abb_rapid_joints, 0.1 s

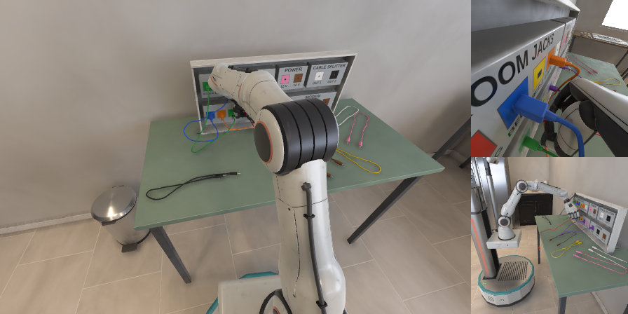R joints -12 26 80 -61 72 99, 782 26 90, 40 12 -91, 14 -99 -7, 0, tips 23 51 154, 26 80 157, 9 65 86, -15 62 77, -32 60 70. Torso joints 313. Base. Camera 23 149 583, 71 -7 -70, -10 -100 0
MoveAbsJ [-12.1,25.9,80.0,-60.7,71.7,99.4], vmax, fine, tool0;
g_MoveTo 0.1;
Set_thumb [22.9,51.1,154.0];
Set_index [25.7,80.3,157.2];
Set_middle [9.3,64.7,86.3];
Set_ring [-14.6,62.1,77.3];
Set_little [-32.1,60.1,70.2];
Set_torso [312.5];
Set_base [0.0,0.0,0.0];

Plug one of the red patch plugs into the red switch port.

MoveAbsJ [-12.1,26.1,79.7,-60.7,71.8,99.1], vmax, fine, tool0;
g_MoveTo 0.0;
Set_thumb [28.4,79.6,138.5];
Set_index [31.7,52.3,138.7];
Set_middle [9.3,64.3,87.5];
Set_ring [-14.8,62.0,78.0];
Set_little [-31.5,59.7,71.0];
